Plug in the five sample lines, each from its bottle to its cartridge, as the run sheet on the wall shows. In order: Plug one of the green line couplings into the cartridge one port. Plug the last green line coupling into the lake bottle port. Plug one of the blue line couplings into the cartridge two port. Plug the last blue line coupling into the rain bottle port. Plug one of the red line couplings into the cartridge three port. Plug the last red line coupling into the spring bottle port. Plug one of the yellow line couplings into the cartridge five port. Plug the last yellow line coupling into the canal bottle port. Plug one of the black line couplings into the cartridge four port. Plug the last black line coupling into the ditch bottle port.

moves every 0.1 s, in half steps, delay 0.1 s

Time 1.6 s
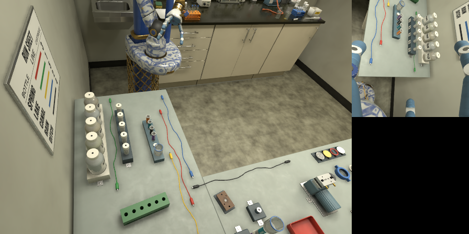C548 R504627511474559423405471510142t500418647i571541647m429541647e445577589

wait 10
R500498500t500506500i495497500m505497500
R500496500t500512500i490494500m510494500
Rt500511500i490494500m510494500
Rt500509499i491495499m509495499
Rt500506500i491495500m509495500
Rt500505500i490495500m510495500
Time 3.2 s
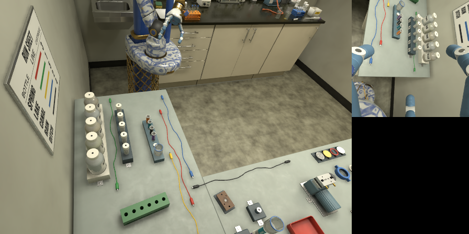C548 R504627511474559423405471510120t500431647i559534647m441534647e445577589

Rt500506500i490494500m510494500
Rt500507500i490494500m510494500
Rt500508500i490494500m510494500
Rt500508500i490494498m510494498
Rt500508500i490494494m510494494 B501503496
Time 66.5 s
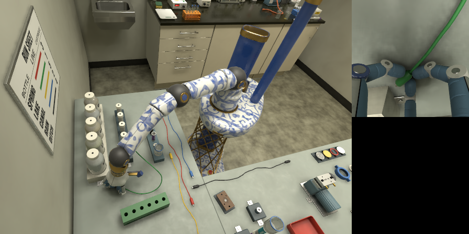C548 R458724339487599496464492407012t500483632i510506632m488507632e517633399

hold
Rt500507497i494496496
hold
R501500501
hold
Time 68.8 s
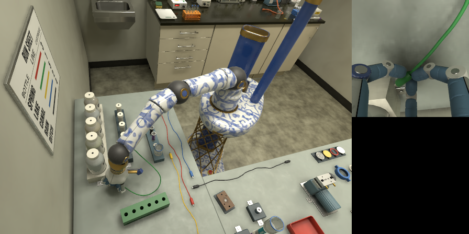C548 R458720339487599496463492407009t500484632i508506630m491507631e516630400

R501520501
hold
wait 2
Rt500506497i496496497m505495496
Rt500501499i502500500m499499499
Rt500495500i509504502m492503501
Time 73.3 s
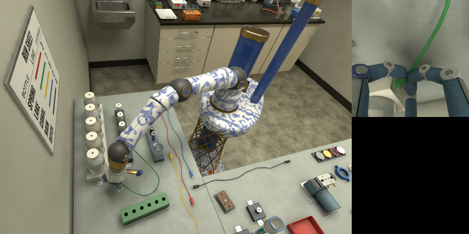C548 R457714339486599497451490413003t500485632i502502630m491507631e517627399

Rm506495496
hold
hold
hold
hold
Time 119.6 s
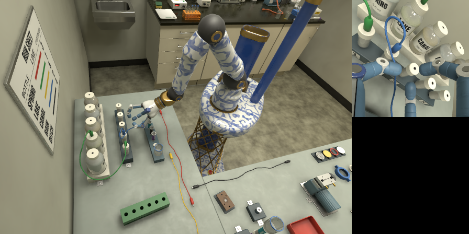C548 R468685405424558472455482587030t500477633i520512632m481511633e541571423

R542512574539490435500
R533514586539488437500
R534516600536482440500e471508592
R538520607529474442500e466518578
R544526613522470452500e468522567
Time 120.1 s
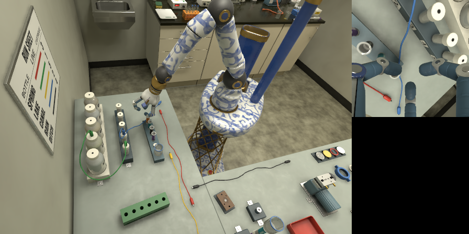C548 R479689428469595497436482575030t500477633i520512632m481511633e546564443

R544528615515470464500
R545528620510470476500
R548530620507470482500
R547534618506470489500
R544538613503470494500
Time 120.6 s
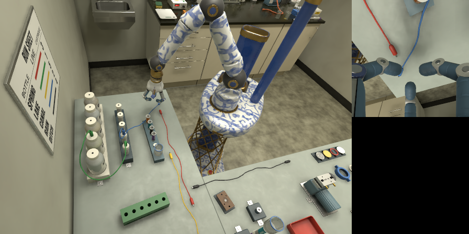C548 R492696459498600506415495553030t500477633i520512632m481511633e542568459

R536550592500474497500
R526558562501480499500
R512542531
hold
R500500500500500500500
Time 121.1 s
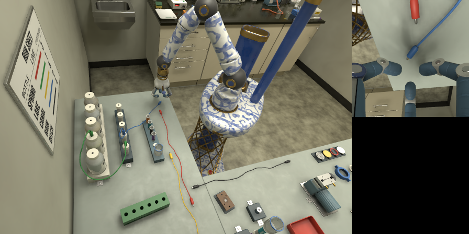C548 R500708479500600507406497535030t500477633i520512632m481511633e538574470

hold
R500500500
R499504499
R490528487501498501500
R481554476503496500500e450538488
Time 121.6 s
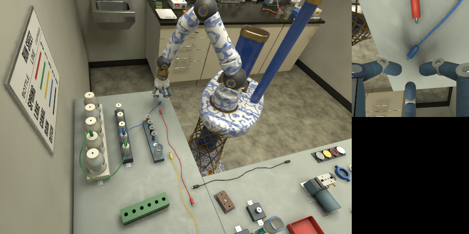C548 R500709479500600507406497535030t500477633i520512632m481511633e538574471

R483564475e443546486
R490556485500498500500e453540488
R494542494e466532489
R500530500e479522493
R501516501e489512497
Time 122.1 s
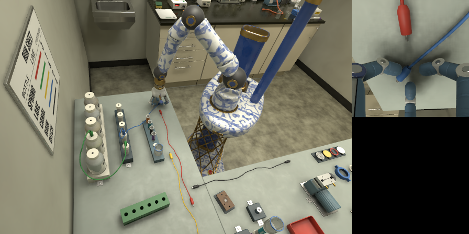C548 R497723475500600508405497533030t500477633i520512632m481511633e526584468

R500506500e496504499
Re499502499
Ri500500501
Rt500502500i499499501m502499500
Rt500505500i497498501m504497500
Ri497498501
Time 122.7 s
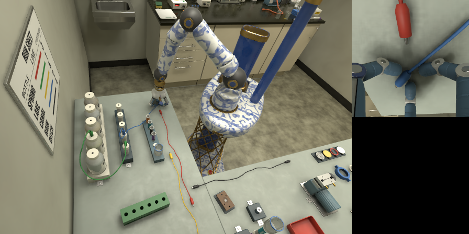C548 R497725475499600508405497532029t500478632i519511632m481511633e525586467

Rt500504500i497498501m504497500
Rt500503501i496498501m504498500
Rt500503501m505498500
Rt500498500i496498500m500500499
Ri496497500m499500499
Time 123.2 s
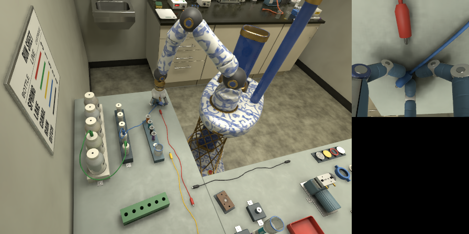C548 R497725475499600508405497532017t500483633i514509632m486508633e525586467

Ri496497500
Ri496497500
Ri496498500
Ri496498500
Ri496498500
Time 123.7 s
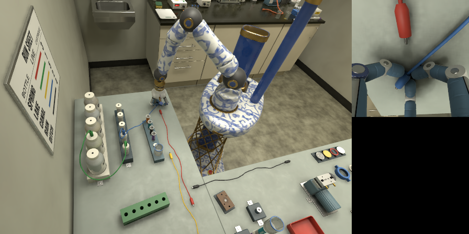C548 R497725475499600508405497533014t500481632i508505632m485508632e525586467

Ri497498500
Ri497497501
Ri497497501
Ri496498500
Rt500502500i499499499m502499499
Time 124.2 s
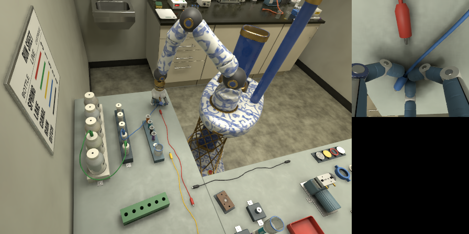C548 R497725475500600508405497533010t500481632i503502632m485508632e525586467

Rt500505498i496498496m506497497
Rt500507497i494496494m509495495
Rt500507497i493496493m508495495
R500496500t500504499i495497497m504498498
R500490500t500502500i497498499m501499500
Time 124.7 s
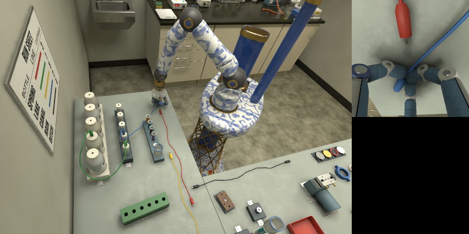C548 R497725475500600508405497533002t500485631i501500631m490506630e525586467

R500480500
R500470500m502498499
R500460500t500503499i496498497
R500456500
R499468499
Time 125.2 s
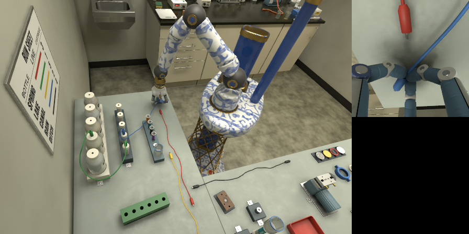C548 R497719475499600508405497533003t500485632i501501632m490506631e529581468

R500486500
hold
hold
R494458497500506503500
R489414497499514504500
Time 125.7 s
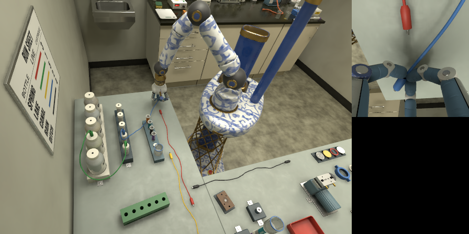C548 R497715475499600508406497533003t500486632i501501632m490506631e532579468

R483388495497520511500m503498499
R479386493496526516500t500504498i495497496m504497498e585442488
R472386489495530520500t500505498i494496495m505497497
R467390485493530524500t500505497i493496494m506496496
R456396476490528527500t500506497i492495494m507496496
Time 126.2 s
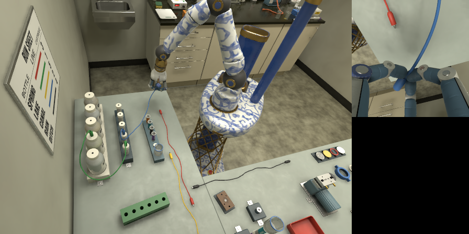C548 R492688474489599507414487550002t500486632i501501632m490506632e551564464

R444404468489528531500i491494493m507495495
R433420457488530533500t500507497m507495495
R424434446486530534500t500507496
R417448439483526537500i491495493m508496495
R414456436483526540500
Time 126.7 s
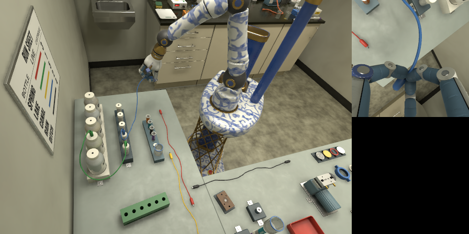C548 R476665464464593504436473572000t500487632i501500632m491505631e564558455

R412460436482526541500
R413464434479524544500
R410472435475522546500
R410480432474518547500
R409490430472514548500e441524443
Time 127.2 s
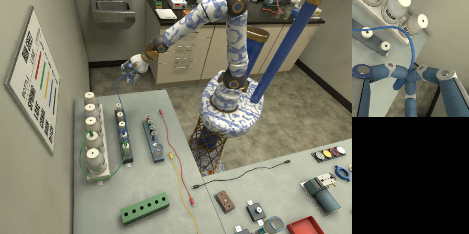C548 R452654447433574499465470589000t500487632i501500632m491505631e559558448

R406500430468512550500e426536447
R405514435465508550500e409550464
R406526439464506551500e394568477
R409540439462502550500
R416552443464500548500
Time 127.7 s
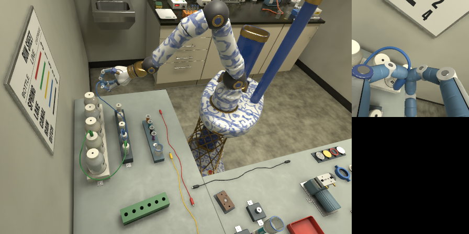C548 R427653428408539490484488598000t500487632i501500632m491505631e539569438

R439560462475500534500
R464560482487500519500
R486540494
Rt500505497i492496494m506496496
Rt500503498i494497496m503498498
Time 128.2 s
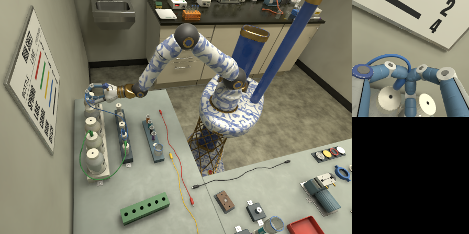C548 R413665419402513485485503599000t500487632i501500632m491505631e519589435

Rt500503499i495498497
R500502500m503498498
hold
hold
hold
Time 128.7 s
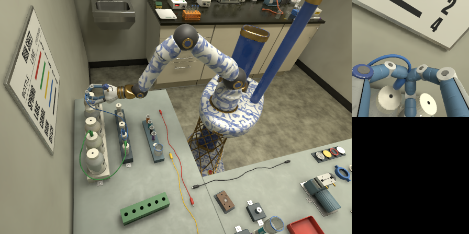C548 R413666419402513485485503599000t500487632i501500633m490506632e519590435

R500510500503500497500
R501520501506500494500
R501522501506500494500
R500516500
R500514500
R500512500
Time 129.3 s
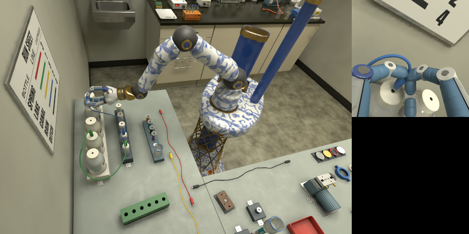C548 R413670420402516485485500599000t500487632i501500633m490506632e518591434

R500512500
R500514500
Rt500504498i494497495m505497497
Rt500505497i493496494m506496496
Ri492496493m507496495
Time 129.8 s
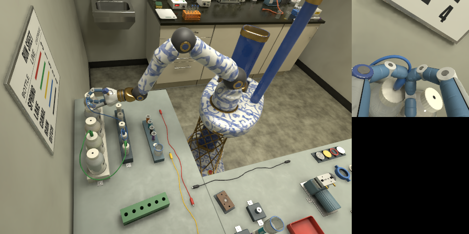C548 R413672419402516485485501599000t500487632i501500633m491506632e517593434

Rt500506496i491495493m507495495
R499510501t500509494i488493489m511494492
R499518501t500515489i480489479m518489483
R499526501t500521483i474486468m524486474
R499530501i474486468m524486474
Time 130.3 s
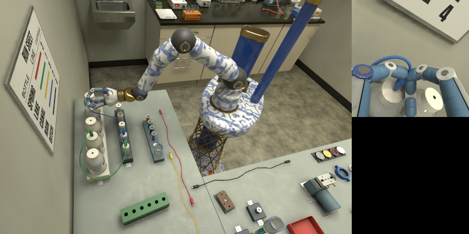C548 R413672420402516485485501599000t500488632i501499632m492505631e516593434

R499532501501500499500
R500526503
R501526501
hold
R503524500
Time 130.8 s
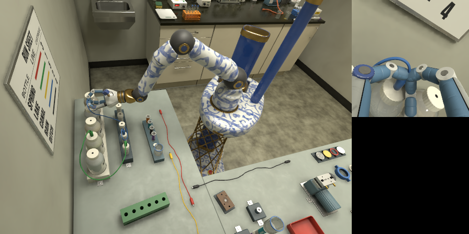C548 R413674420402515485485501599000t500489631i501499631m493505631e515595434

R501520501
R500514500
R500510500
R500508500
R500502500
R500498500
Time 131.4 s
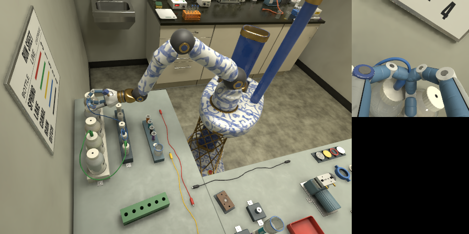C548 R413674420402516485485501599000t500490631i500499631m493505631e516594434

hold
hold
Rt500518486i476487472m522486476
R501498501t500512491i485492482m516490484
R504494501t500499498i503503496m501499496
R510490501t500489502i517511501m489506501
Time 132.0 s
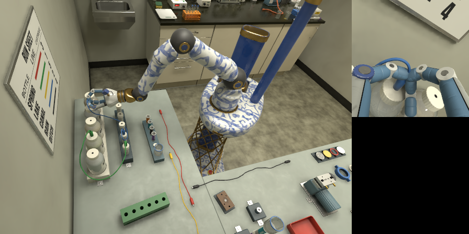C548 R413673420402516485485500599000t500489631i501499631m493505631e516594434

R527482501t500487502i520512501m488506502
R547478501504498499500t500488502i520511502
R568482485523494497500i508505501
R580488467542490494500t500499501i502501501
R582494454558484489500t500502500
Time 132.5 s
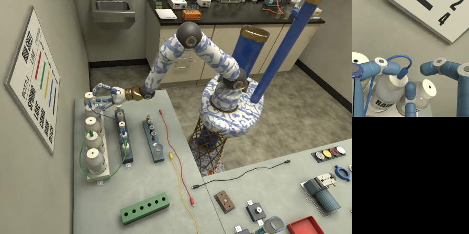C548 R425669418403519484482490598032t500475633i521512632m481511632e521587433

R574498453565478488500i499499500
R569502450568472488500
R566504447568466488500
R567504446565462488500i499500500
R564504448559460488500
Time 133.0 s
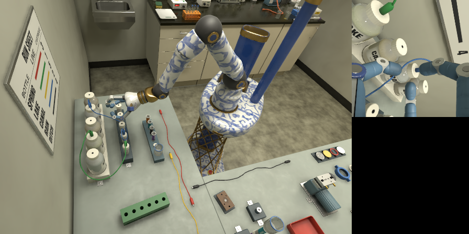C548 R444670405410538479459442570030t500477633i520512632m481512632e536575423

R564504448558456489500
R564504448555452492500
R564502448554450494500
R564502448552448495500
R563500450551446497500
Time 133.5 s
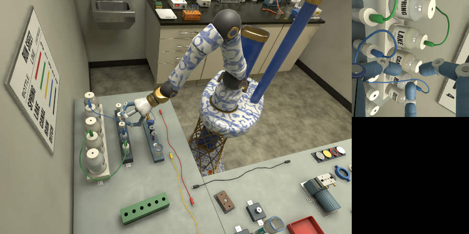C548 R461671391424557469437423511030t500477633i520512632m481512632e549567420

R562500448547444498500
R562498448545444499500
R563498450547442501500
R563498450545442502500
R563500447544442504500
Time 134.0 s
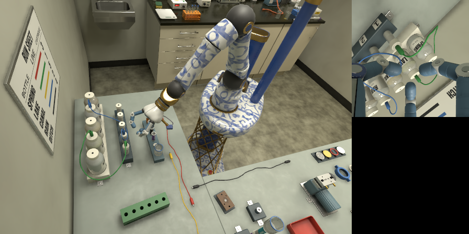C548 R478672378441572463449432448030t500477633i520512632m481512632e560562420

R563500447542442505500
R564498446542440505500
R564500448541438507500
R564504448540438505500
R566508447538438504500
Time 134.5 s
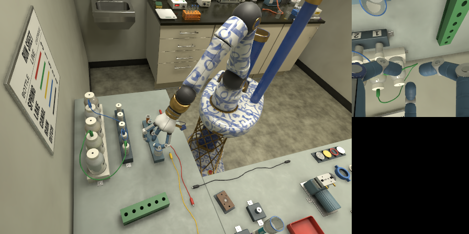C548 R495672364456583466493459409030t500477633i520512632m480512632e564560422

R564512446538438504500
R566520447538438504500
R566524447537436502500
R563530447534434500500
R560534450531434500500
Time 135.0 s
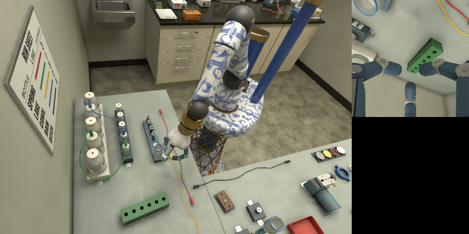C548 R513676350469592476547493412030t500477633i520512632m480512632e559563420

R559540451530434498500
R559544451528432497500
R559546451525430494500
R557546453523430491500
R557546453518430490500e449560458
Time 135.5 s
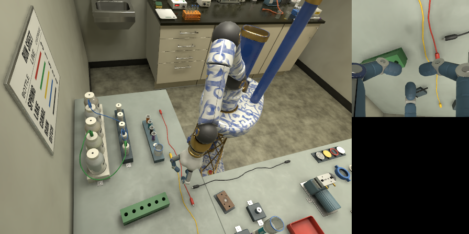C548 R529688338483598486589509456030t500477633i520512632m480512632e549572409

R556548454514428489500
R553552457513428487500
R550554460508430486500
R539560468503438486500
R527564478500450489500
